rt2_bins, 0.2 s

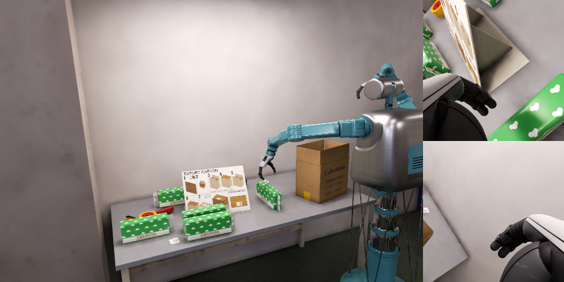R 399 -243 1437, 8 3 -100, 94 34 9, 78, tips 15 0 124, 21 93 125, 4 93 125. L 496 490 964, -3 -34 -94, -7 -94 34, 83, tips 15 3 124, 22 -96 125, 4 -96 125. Base. Camera -1097 1491 1607, 92 -34 -21, -36 -93 -5

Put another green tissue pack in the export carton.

0 128 128 128 128 128 128 48 128 128 128 128 128 128 128 128 128 128 129 100 128 128 128 35 128 128 128 128 128 128 128 128 128 128 128 128
